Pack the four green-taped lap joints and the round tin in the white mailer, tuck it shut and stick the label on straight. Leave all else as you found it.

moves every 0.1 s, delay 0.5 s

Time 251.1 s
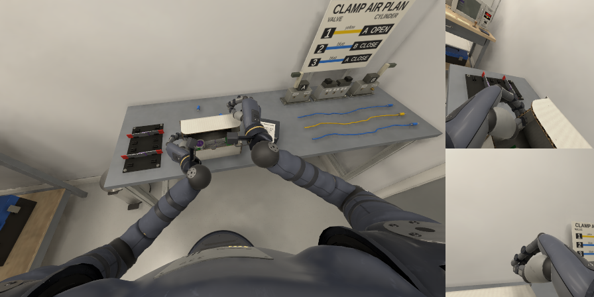C555 R510586353447547571524428566000t514543624i524550626m506551626r490540560l479539555e602611282 L465614345507533594600500493000t517459623i524446624m509445623r490457556l478459551e433630248

R499515497 Lt499492497i500503499m499504498
R500510499 Lt500501500i500499500m501499500
R500505500 Lt500502500i500498500m501497500
Lt500503500i500497500m501496500
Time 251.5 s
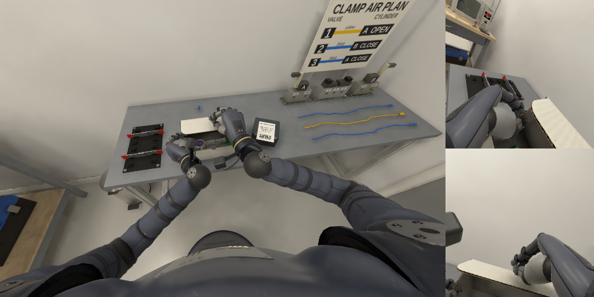C555 R496591343444553564497422562000t515543624i524550626m506551625r490541560l478540555e601611285 L465614345507533594600500493000t517458623i522445624m509445624r490457556l478459551e433630248

Lt500504500i500497500m501496500
Lt500503500i500497500
R500501500 L500500499t500503500m500498500r500501501l500500501
L501500495t499504501i500499501m499498501r500502503
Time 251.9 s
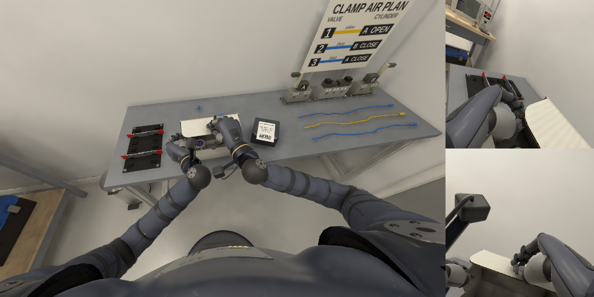C555 R495597341443553563493421561000t515544623i525550625m506551625r490541560l478540555e601612282 L465614345507533594600500492000t517459623i523444624m509445624r490457556l478459551e433630248

L501501489t499504501i500499501m498498501r500501503l501502505
L497503482498502498500t498503501i501499501r500501506l500501503
L488506479495505497500t499506501i501494501m498495501r500501505l501503504e477499480
Rt500502499 L474513482491510494500t499514501i500486501m499486501r500500504l501502503e458492476
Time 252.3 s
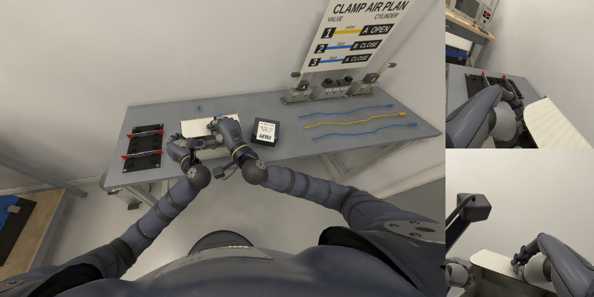C555 R495597341443553563494421561000t515544623i525550625m506551625r490541560l478540555e601613281 L466615345508534594600500492008t517463623i523440624m509440624r490457556l478459551e433630248

L462518489488514492500t500514500i500487500r500500502e444484474
L460517498486515491500r500500502e441477480
L464512505486515491500l500499501e446472490
L472506514486514492500t500501500i500499500e457472503
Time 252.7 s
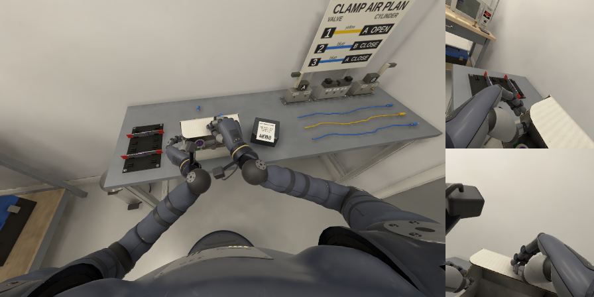C555 R495597341443553563494421561000t515544623i525550625m506551625r490541560l478540555e601613281 L466615340509535593600499490014t516468624i523439625m508438624r490459560l478460555e432630244

L480501522487513494500r500500501l500499501e468475516
L489494531488512495500e481481531
L497488539489511496500e493485542
L503483545490510496500e503487551
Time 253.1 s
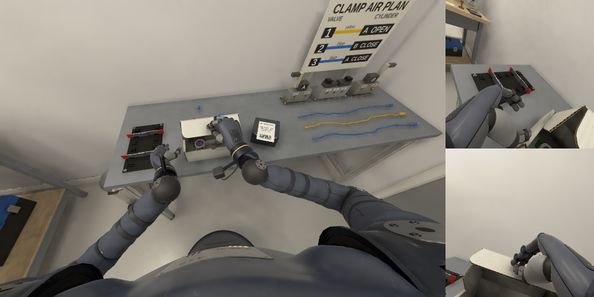C555 R495597341443553563494421561000t515543623i525550625m506551625r490541560l478540555e601613281 L453622335529547583596486474042t515482624i524425625m507425626r490459565l479462558e411624235

L507480549491509497500e510486555
L510480550491509498500e514484556
Rt501507498i498496498m499496498 L511480549491509498500e517480554
Rt502520492i496490496m499490495 L513484544490509497500
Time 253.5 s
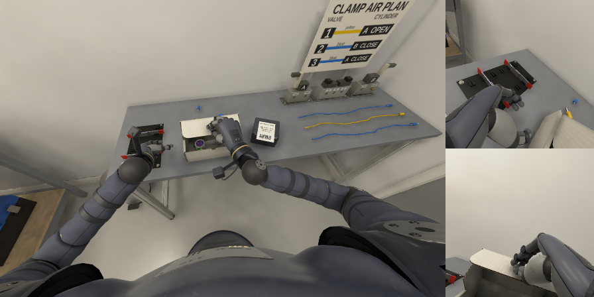C555 R495597341443553563494421561000t515544623i525550625m506551625r490541560l478540555e601613281 L445623343549557566587471460044t515483624i524424625m507424626r490459566l479461559e397614241

Rt503525488i495487494m499487493r500501499l500501499 L517488539489510497500
Rt503519492i496489495m500490494r500501498l500501498 L523494532488511498500
Rt502512496i498491497m500493496 L528499526486512498500
Rt501506498i500493498m499495498r499500500l501500500 L533506518484513498500
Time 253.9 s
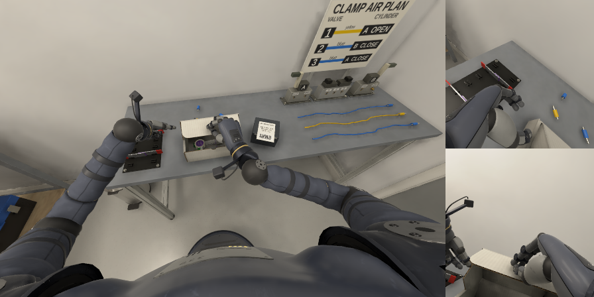C555 R495597341443553563494421561000t515543623i525550625m506551625r490541560l478540555e601613281 L447616363560563550579461453044t515483624i524424625m507424626r490459566l479461559e400608263

Rt501503499i500495498m499497498r500499502l501499501 L537510511483513498500
Ri499495498l501499502 L542516505482514499500
Rr500500502l500499502 L545519501482515499500
Rr500500502 L543520499483513498500
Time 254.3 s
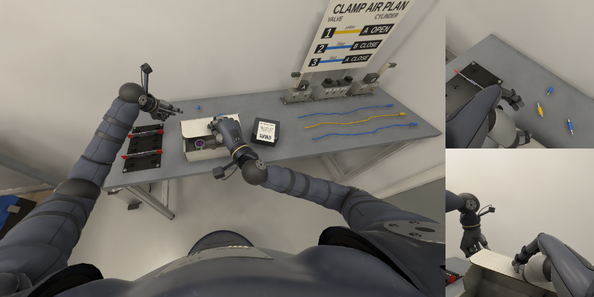C555 R495597341443553563494421561000t515546623i522551626m507550625r490542559l478541554e601613281 L455611379569566529570450449044t515483624i524424625m507424626r490459566l479461559e410599283

Rl500500501 L536517499486511499500
L525512499490508500500
L514507499494505500500
L505504499e506490505
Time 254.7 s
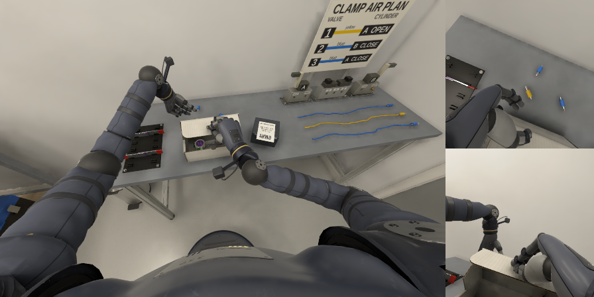C555 R495597341443553563494421561000t515545624i524549625m506551625r490541560l479540555e601613281 L471615383574567498558435451044t515483624i524424625m507424626r490459566l479461559e425589298

L501502500e499497501
hold
Rr500500499
Rt501503499i499499499m500498499
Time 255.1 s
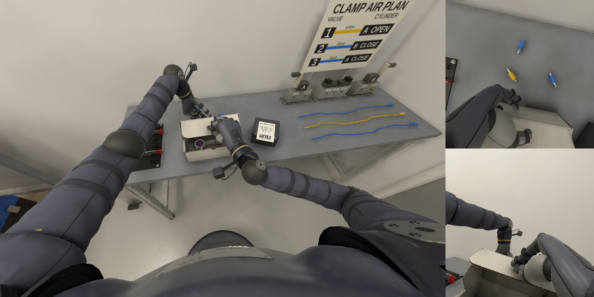C555 R495597341443553563494421561000t515545624i524549625m506551625r490541562l479540556e601613281 L486621382573562471548424456044t515483624i524424625m507424626r490459566l479461559e443578306

R500504499500501500500t501505499i499497499m500497499r499500500 L501500498501500500500
R500509498500502500500t501504499i499499499r500500501 L501500496503500501500
R500516497499504500500t501505498i499497499m500496498 L502500494506501502500
R500521497499506500500e493510488 L503500492507502502500
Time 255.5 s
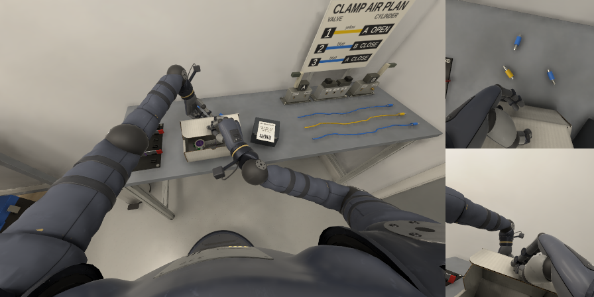C555 R495597341443553563494421561000t515545624i524549625m506551625r490541562l479540556e601613281 L488622382572562469547423457044t515483624i524424625m507424626r490459566l479461559e445576307

R500522499500507500500t501503499i499499499m500497498 L503500493507502502500
R499521503500506500500t501505499i499498499m500496499l500500501 L502500496507501502500
R499520506499506500500t501507498i499497498m500496498 L501501498506501502500
R499519507499506499500l501500500 L501501498504502501500
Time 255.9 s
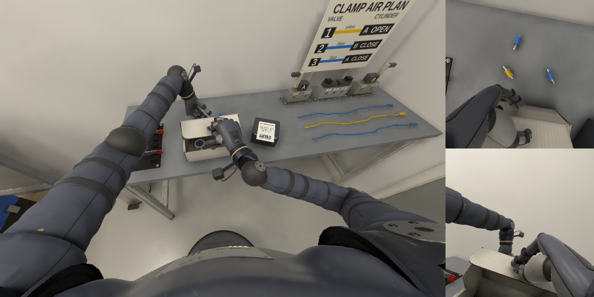C555 R495599340444553564495421561000t514545624i524549625m506551626r490541562l479540556e601614280 L488622381572563470548424456044t515483624i524424625m507424626r490459566l479461559e443578306

R499517506500505499500t501505498i499498499m500497498 L500501498504501501500
R499515505t501504498i499499499m500498499r500500499l500500499 L501501499504501502500
R499514503500501500500t501501499i500501500m499500500 L501502498504501503500
R500513502t501502499r499500500 L502502498505502503500t498500500
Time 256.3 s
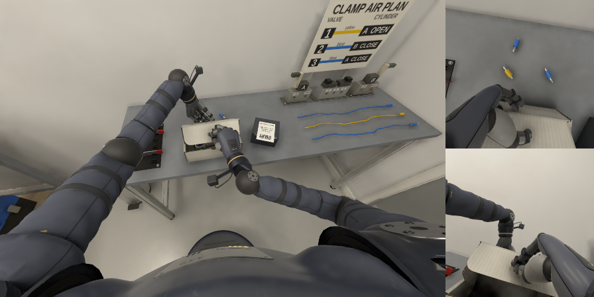C555 R495607340449553568500421561000t514544624i523549625m506551625r490541563l479540557e597618275 L489623379569568476550431447044t515483624i524424625m507424626r490459566l479461559e437585303

R500513500t501503499m499499500e501501498 L502503498505502503500
R501513499r500500499 L502503498505502503500t497500500
R501513498t501503499l501500499 L502503498506501503500
R502513496i501501500m500501500 L502504497507502504500t496500500
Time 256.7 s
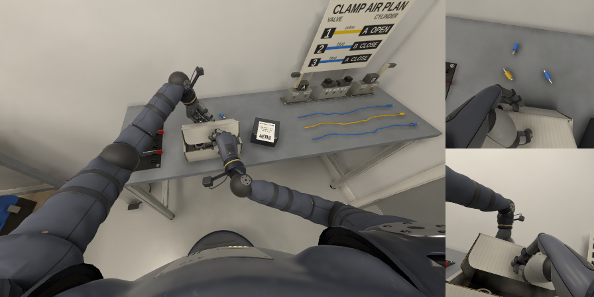C555 R495613342454554571503421562000t515543624i523549625m507550624r490541562l479540557e594621272 L489623378567571479550436442044t516483624i524424625m507424626r490459566l479461559e435588301

R502509493 L502504497508502505500
R503505492t500502499 L502505496509502506500
R506499492 L502506496511502506500t495501500
R510492493i501502500m500501501 L503507495512502506500
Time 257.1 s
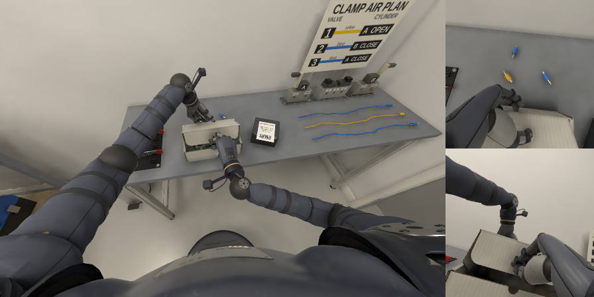C555 R495618341454553571503421561000t514543624i523549625m505549624r490541562l478540556e594622271 L489623378563575483551443436044t517483624i524424625m507424626r490459566l479461559e433589300

R515486495 L503508495511501506500t494500500
R520481497e520489502 L503507496511501506500
R521480499e520487503 L502508496510501506500t493500500
R518482500e517488502 L501507497510501506500
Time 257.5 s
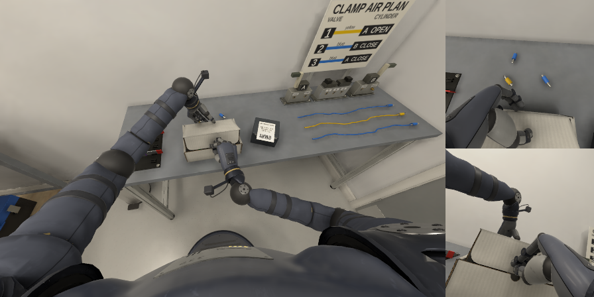C555 R496622338454554571503421562000t514543624i524548625m505550624r490541561l479540555e595623268 L489623377558581491553454429044t517483624i524424625m507424626r490459566l479461559e431592298

R512488500 L501506498508501505500t494501500
R507493500 L500506498505501503500
Lt494502500
hold
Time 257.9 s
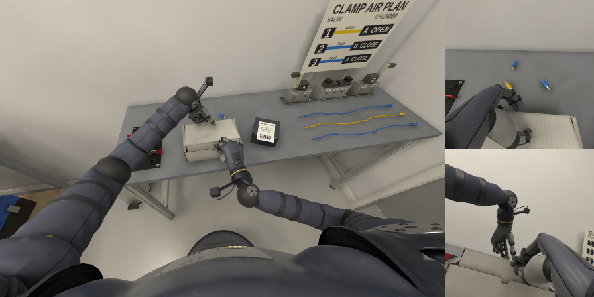C555 R502616336454554571503421562000t514543623i524548625m505551625r490541561l479540555e601620267 L490623376552585504554470421043t516482624i524424625m507424626r490459566l479461559e428595295

R500500501m500499500
Lt493503500
Rt500501499
R505502502500503499500t500500499i502504501m500501500 L499502500
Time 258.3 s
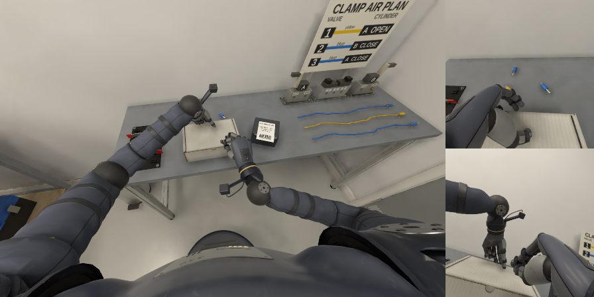C555 R507611336454554571503421562000t514543623i524548625m505551625r490541561l479540555e607616267 L490624376547587513555482418043t516482624i524424625m507424626r490459566l479461559e426598293

R513505504500507497500t500493500i502510502m500507500r500500502l500500502 L499497501t493503500
R524508506499511494500t499487501i502516502m500513501r500499503l500499504 L496489501501501501500
R536510509499516492500t500486501i502516501m500513501r500499503e507497494 L491481500502503500500t498501500e487492501
R543511512499519490500i500511500m501508500r500500502l500500502e508496494 L480479494503507497500t504493500i500505500m500506500e473493493
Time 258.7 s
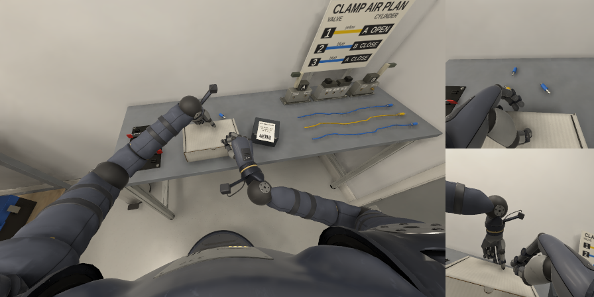C555 R508611336454554571503421562000t514543623i524548625m505551625r490541561l479540555e607616267 L490624376547587513554483418043t516482625i524424625m507424626r490459566l479461559e426598293

R545511513498519490500t501497501i499505499r500500502e507496495 L468485486504511495500t505493500
R545510512497519490500t501500500i498501499e506497495 L458487481505514494500t505493500i500505500m500506500
R546509511496520489500e504498497 L454485480505515493500t502494500i500505500m500506500
R542508508496519490500m500499500e502499498 L456481481505515493500t501495500i500505500m500506500
